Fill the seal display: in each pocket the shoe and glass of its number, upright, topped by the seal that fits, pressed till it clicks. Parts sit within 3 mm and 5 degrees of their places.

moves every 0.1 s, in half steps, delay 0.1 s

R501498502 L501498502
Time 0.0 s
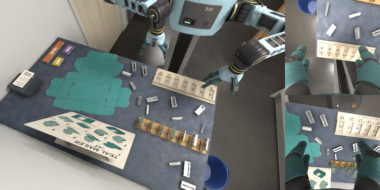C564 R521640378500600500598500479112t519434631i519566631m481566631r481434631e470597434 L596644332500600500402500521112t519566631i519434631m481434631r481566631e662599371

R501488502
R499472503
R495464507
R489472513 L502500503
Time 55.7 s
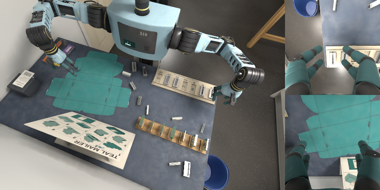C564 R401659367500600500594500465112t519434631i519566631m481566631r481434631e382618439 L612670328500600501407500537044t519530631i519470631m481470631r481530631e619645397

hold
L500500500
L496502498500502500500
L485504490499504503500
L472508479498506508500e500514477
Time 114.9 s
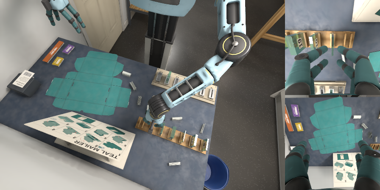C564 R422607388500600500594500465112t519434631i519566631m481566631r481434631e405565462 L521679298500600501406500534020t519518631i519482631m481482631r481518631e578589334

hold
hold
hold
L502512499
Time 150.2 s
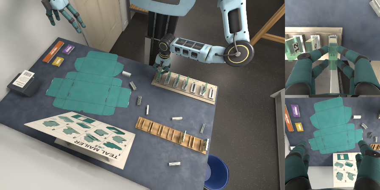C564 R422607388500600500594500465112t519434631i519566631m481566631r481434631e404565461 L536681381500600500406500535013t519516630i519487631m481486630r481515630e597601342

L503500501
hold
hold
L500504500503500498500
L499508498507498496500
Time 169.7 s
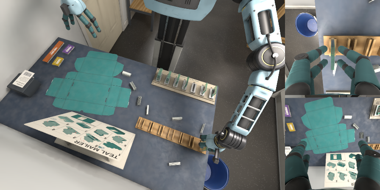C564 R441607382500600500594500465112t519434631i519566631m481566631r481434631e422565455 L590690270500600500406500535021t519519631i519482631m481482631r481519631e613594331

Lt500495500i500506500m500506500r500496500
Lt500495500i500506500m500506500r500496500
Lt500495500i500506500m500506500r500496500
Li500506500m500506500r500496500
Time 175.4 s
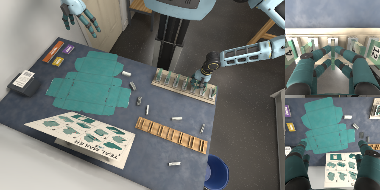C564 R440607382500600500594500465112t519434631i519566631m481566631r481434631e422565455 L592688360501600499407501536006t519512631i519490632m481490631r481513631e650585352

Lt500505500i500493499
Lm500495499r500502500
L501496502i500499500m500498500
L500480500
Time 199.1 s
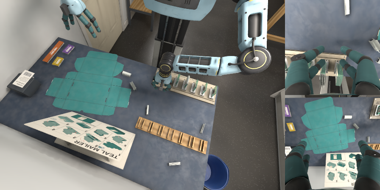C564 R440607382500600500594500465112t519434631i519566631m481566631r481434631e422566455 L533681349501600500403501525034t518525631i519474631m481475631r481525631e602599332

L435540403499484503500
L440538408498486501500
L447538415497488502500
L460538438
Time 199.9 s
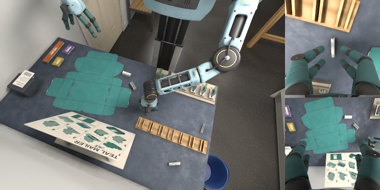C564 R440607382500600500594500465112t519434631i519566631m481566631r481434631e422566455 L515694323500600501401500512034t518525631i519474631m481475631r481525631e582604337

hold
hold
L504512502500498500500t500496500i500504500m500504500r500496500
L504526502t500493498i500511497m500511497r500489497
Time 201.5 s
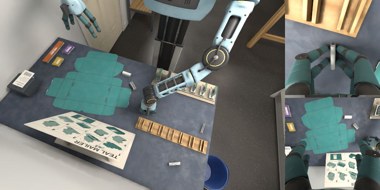C564 R440607382500600500594500465112t519434631i519566631m481566631r481434631e422566455 L515705323500600500401500511016t518516631i519483631m481483631r481517631e577609342

Lt500495500i500504500m500504500r500496500
Lt500495500i500504500m500504500r500496500
Lt501500500i500499500m500504500r500496500
Lm500499500r500499500
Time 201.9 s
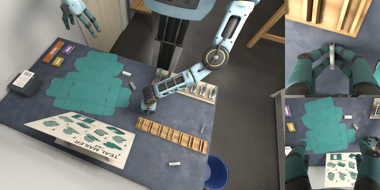C564 R440607382500600500594500465112t519434631i519566631m481566631r481434631e422566455 L515705323500600500401500511009t518511632i519486631m481487631r481512631e577609342

Lt500489495i500516493m500514494r500486494
Lt500479489i500530483m500529483r500472483
Lt500473483i500538473m500538473r500463473
L502496503t500474484
L504478502t500475485i500537474r500465475
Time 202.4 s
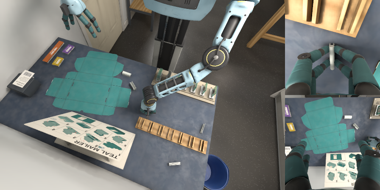C564 R440607382500600500594500465112t519434631i519566631m481566631r481434631e422566455 L515705322500600500401500511004t519508630i519488630m481489630r481510630e577609342

L509460504
L527452510
L550454520500502500500
L580458528500506500500
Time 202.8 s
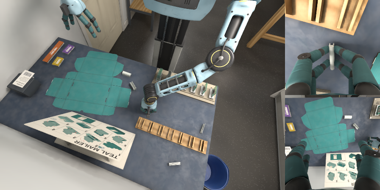C564 R440607382500600500594500465112t519434631i519566631m481566631r481434631e422566455 L516700323500600499401500511004t519508630i519488630m481489630r481510630e581607339

L606462536502508499500
L621464541502510499500
L625466546503510498500
L626464547502510499500
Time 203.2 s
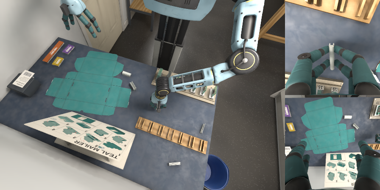C564 R440607382500600500594500465112t519434631i519566631m481566631r481434631e422566455 L532693328499600499401500515004t519508630i519488630m481489630r481510630e600602334

L628464546502510499500
L628464546502512499500
L628466546503512498500
L628466546503512498500e610448536
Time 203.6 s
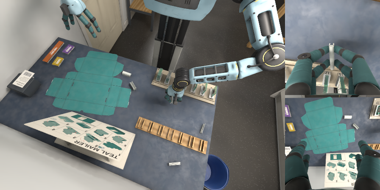C564 R440607382500600500594500465112t519434631i519566631m481566631r481434631e422566455 L553687336499600499402499521004t519508630i519488630m481489630r481510630e621596335

L628466546503512498500
L625466546502512499500
L626470547502510499500
L626476547501510497500
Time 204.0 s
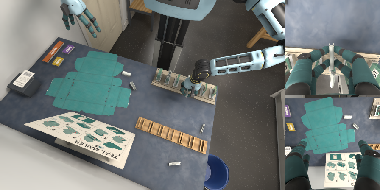C564 R440607382500600500594500465112t519434631i519566631m481566631r481434631e422565455 L575681343499600500404499528004t519508630i519488630m481489630r481510630e641587343

L628484546501510497500
L620490544501510497500
L604496537
L576508528
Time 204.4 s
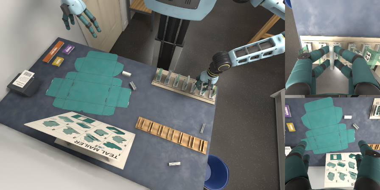C564 R441607382500600500594500465112t519434631i519566631m481566631r481434631e422565455 L596677351499600500406500533004t519508630i519488630m481489630r481510630e657577359

L548518519
L524518509
hold
L504504502
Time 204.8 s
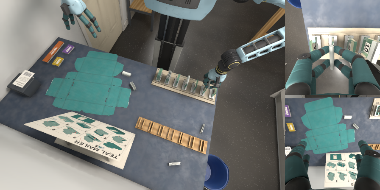C564 R441607382500600500594500465112t519434631i519566631m481566631r481434631e422565455 L606679355500600500406500535004t519508630i519488630m481489630r481510630e662573366

Lt499476486i500538473
hold
hold
hold
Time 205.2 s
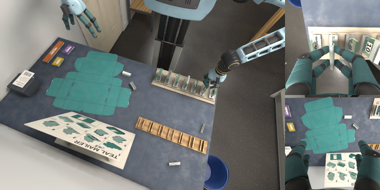C564 R441607382500600500594500465112t519434631i519566631m481566631r481434631e422565455 L607680355500600500406500535004t519508630i519488630m481489630r481510630e661573366

L498498501
hold
hold
hold
L497508502499504498500
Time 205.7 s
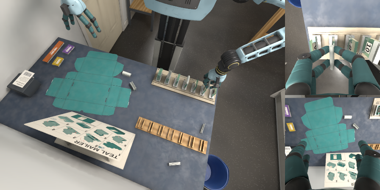C564 R441607382500600500594500465112t519434631i519566631m481566631r481434631e422565455 L606680355500600500406500535004t518508630i519488630m481489630r481510630e661573366

L494514501498508497500
L494518501
L497516502
L498516501
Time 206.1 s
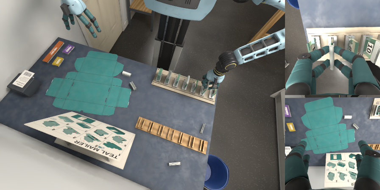C564 R441607382500600500594500465112t519434631i519566631m481566631r481434631e422565455 L605682355502600499407502538004t518508630i519488630m481489630r481510630e660575363

L501516502
L501512502
hold
hold
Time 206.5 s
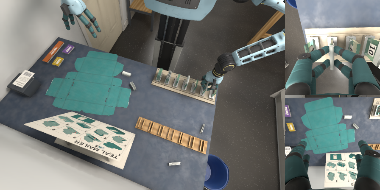C564 R441607382500600500594500465112t519434631i519566631m481566631r481434631e422565455 L605685355502600499407502538004t518508630i519488630m481489630r481510630e659576362

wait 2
L501504502
L502510503
L504516502
L504520502
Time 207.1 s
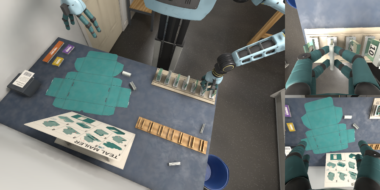C564 R440607382500600500594500465112t519434631i519566631m481566631r481434631e422565455 L605685355502600499407502538004t518508630i519488630m481489630r481510630e659577361

L505524501t500475485i500537474m500536474
L505526501
L505526501
hold
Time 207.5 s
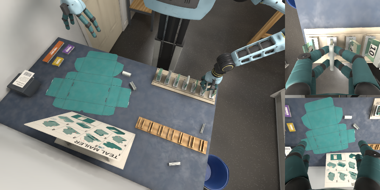C564 R440607382500600500594500465112t519434631i519566631m481566631r481434631e422565455 L605685355502600499407502538004t519508629i519488630m481489630r481509629e659577361

hold
L508516498
L507508496
L507504496
L505502497t500481489i500530482m500529482r500473483
Lt500493497i500511495m500511495r500490495
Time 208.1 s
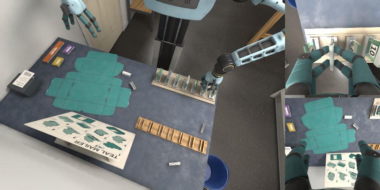C564 R440607382500600500594500465112t519434631i519566631m481566631r481434631e422566455 L606685355502600499407502538004t519508630i519488630m481489630r481509629e659577362

Lt500501500i500499500m500499500r500501500
Lt500503500i500497500m500497500r500503500
Lt500505500i500495500m500495500r500504500
Lt500508500i500494500m500494500r500507500
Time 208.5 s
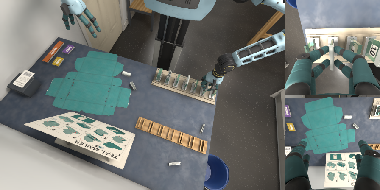C564 R440607382500600500594500465112t519434631i519566631m481566631r481434631e422565455 L606685354502600499407502538008t519510630i519486631m481487630r481512630e659577362

Lt500508501r500507501
Lt500505501i500498500r500504501
L499496503m500499501r500502501
L499478503
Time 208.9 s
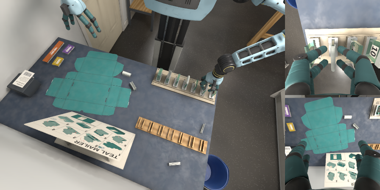C564 R441607382500600500594500465112t519434631i519566631m481566631r481434631e422565455 L606686354502600499407502538022t519519630i519480631m481481630r481518630e659577361

L499458498t500506501i500494501m500493501r500507501
L499450482501502502500t500506500
L495454464502502503500t500505500r500506500
L491470432502504503500
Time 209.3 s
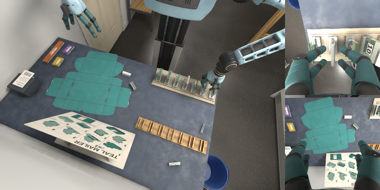C564 R441607382500600500594500465112t519434631i519566631m481566631r481434631e422565455 L606680353502600499408502538030t519523631i519477631m481477631r481523631e661574364

L488486403501504502500t500501500i500499500
L483508383500506500500
L481524375498506501500e459524433
L480536373498506501500
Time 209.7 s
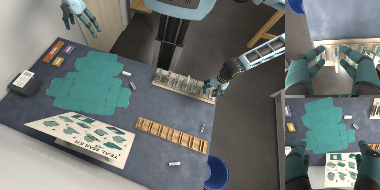C564 R441607382500600500594500465112t519434631i519566631m481566631r481434631e422565455 L604677339500600501409500540034t519525631i519475631m481474631r481526631e659574361

L482540372498508501500
L483542374
L482542376498506501500
L482542381497506499500
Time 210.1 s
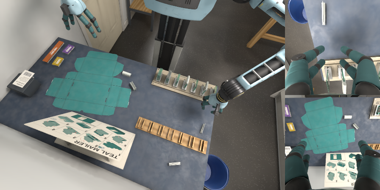C564 R441607382500600500594500465112t519434631i519566631m481566631r481434631e422565455 L600685314500600501410499544034t519525631i519475631m481474631r481526631e646581346

L486542391497506499500
L489540416
L494538446
L498528476
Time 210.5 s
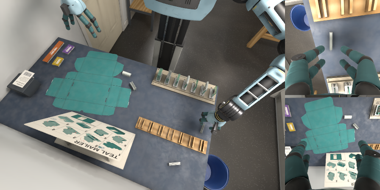C564 R441607382500600500594500465112t519434631i519566631m481566631r481434631e422565455 L597691297500600501412499547034t519525631i519475631m481474631r481526631e637586339

hold
L503504501
hold
hold
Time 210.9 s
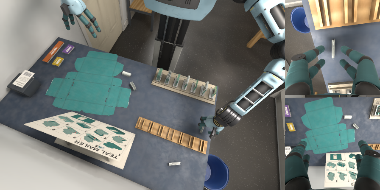C564 R441607382500600500594500465112t519434631i519566631m481566631r481434631e422565455 L597695294500600500412500547034t519525631i519475631m481474631r481526631e634589338

L501500502
hold
L499506503t500495500i500505500m500506500r500495500
L499518505
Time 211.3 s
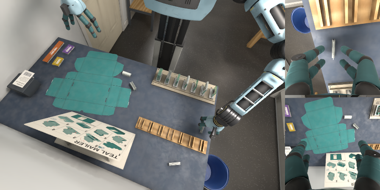C564 R441607382500600500594500465112t519434631i519566631m481566631r481434631e422565455 L597695294500600500412500547034t519525631i519475631m481474631r481526631e634589338

L499532505r500495500
L499542505t500495498i500510497m500509497r500492498
L499544505t500499500i500502499m500502499r500499500
L499540505i500499500m500499500
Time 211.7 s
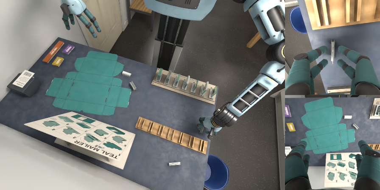C564 R441607382500600500594500465112t519434631i519566631m481566631r481434631e422565455 L596700294500600500412500547020t519519630i519482630m481483630r481518630e631592338

L500528504
Li500498501
L503504501
hold
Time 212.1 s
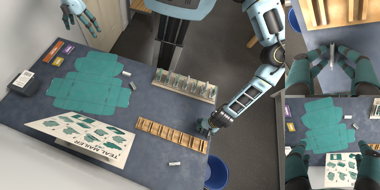C564 R441607382500600500594500465112t519434631i519566631m481566631r481434631e422565455 L596705295500600500412500547023t519520631i519480631m481480631r481520631e628595338

L501500502t500495500i500505500m500505500r500496500
hold
Lt500495500i500505500r500496500
Lt500495500i500505500m500505500r500496500
Lt500495500i500505500m500505500r500496500
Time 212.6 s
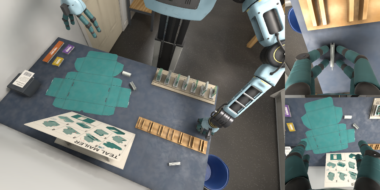C564 R441607382500600500594500465112t519434631i519566631m481566631r481434631e422565455 L596705294500600500412500547015t519515631i519484631m481484631r481517631e628595338

Lt500495500i500505500r500496500
Lt500495500i500505500m500505500r500496500
Lt500501500i500501500m500505500r500496500
Lt500499499i500502499m500501500r500499500
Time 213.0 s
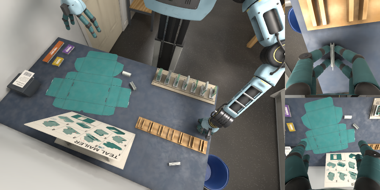C564 R441607382500600500594500465112t519434631i519566631m481566631r481434631e422565455 L596705295500600500412500547006t519511632i519488632m481490631r481512631e628595338

Lt500488495i500517492m500515493r500485493
Lt500478489i500531482m500528482r500471483
Lt500473483i500539471m500537471r500462472
L501488502m500536472r500464473
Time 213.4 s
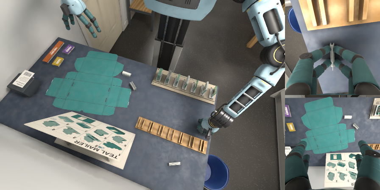C564 R441607382500600500594500465112t519434631i519566631m481566631r481434631e422565455 L596705294500600500412500547003t519509631i519490631m481491631r481510630e628595338

L500468504m500536473r500464474
L507452517t500475485
L516444537500498500500
L529444562500496500500
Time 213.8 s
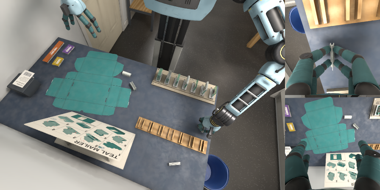C564 R440607382500600500594500465112t519434631i519566631m481566631r481434631e422565455 L597699297500600500412500547002t519508630i519490631m481491630r481510630e634590339

L538444587500494500500
L546444605501492502500
L549444613501492502500
L551444616503490501500
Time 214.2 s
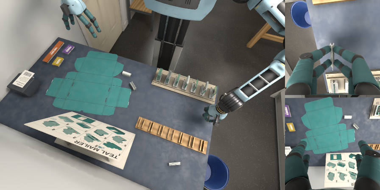C564 R441607382500600500594500465112t519434631i519566631m481566631r481434631e422565455 L603690310500600499410500544002t519508630i519490631m481491630r481510630e645584345

L551444616503490501500
L551448616503490501500
L550454619502492499500
L548466616502492499500
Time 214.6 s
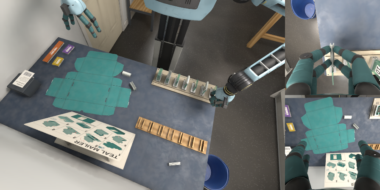C564 R441607382500600500594500465112t519434631i519566631m481566631r481434631e422565455 L613680332500600499408500538002t519508630i519490631m481491630r481510630e660573363

Re501500502 L546478608502494499500e533460582
L536494588503494501500
L525512559
L515518535
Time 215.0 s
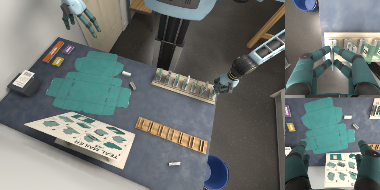C564 R441607382500600500594500465112t519434631i519566631m481566631r481434631e422565455 L619677347500600499407500535002t519508630i519490631m481491630r481510630e664568373

L507514517
hold
hold
L501500502
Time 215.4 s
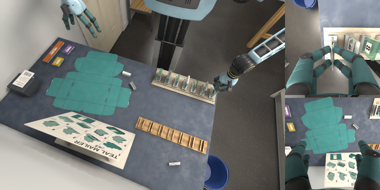C564 R441607382500600500594500465112t519434631i519566631m481566631r481434631e422565455 L620680350500600500406500535002t519508630i519490631m481491630r481510630e665567374

hold
L501504502499502498500
L498510501498508497500
L498516501498510497500
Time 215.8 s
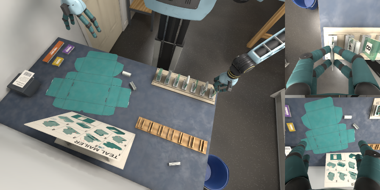C564 R441607382500600500594500465112t519434631i519566631m481566631r481434631e422565455 L620680350500600500407500536002t519508630i519490631m481491630r481510630e665568374

L498516501
L501516502
L499516503
L501514502
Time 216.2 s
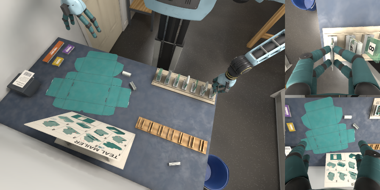C564 R441607382500600500594500465112t519434631i519566631m481566631r481434631e422565455 L620683349502600499408502539002t519508630i519490631m481491630r481510630e664570371

hold
hold
hold
L501506502
L502512503
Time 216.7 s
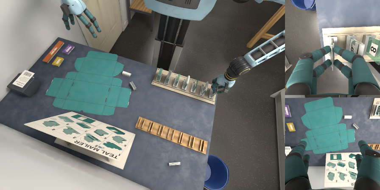C564 R441607382500600500594500465112t519434631i519566631m481566631r481434631e422565455 L620684349501600499408502539002t519508630i519490631m481491630r481510630e663570370

L502516503t500476486i500539470m500536472
L504520502
L505524501
L507526500t500475484i500538471m500536473
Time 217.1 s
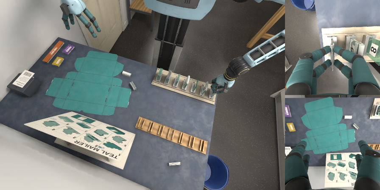C564 R440607382500600500594500465112t519434631i519566631m481566631r481434631e422565455 L620685350502600499408502539002t519508630i519490631m481492630r481510630e663571369

hold
L507524500
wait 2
L508516498
L507508496
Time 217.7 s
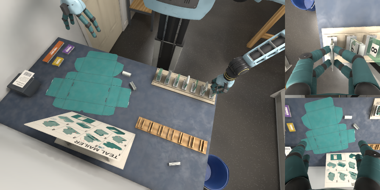C564 R440607382500600500594500465112t519434631i519566631m481566631r481434631e422565455 L620685350502600499408502539002t519508629i519490631m481492630r481509630e663571369

L507504496
L505502497t500481490i500531481m500529482r500472483
L503500498t500493497i500511495m500511495r500490495
Lt500501500i500499500m500499500r500501500
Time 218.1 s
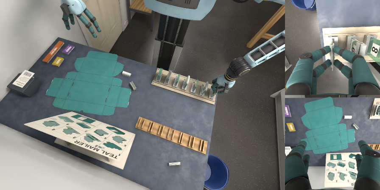C564 R441607382500600500594500465112t519434631i519566631m481566631r481434631e422565455 L620685349501600499408502539002t519508630i519490631m481491630r481510630e663571370

Lt500503500i500497500m500497500r500503500
Lt500505500i500496500m500496500r500504500
Lt500507500i500494499m500493499r500507500
L500502500t500506501i500495500m500494500r500506501
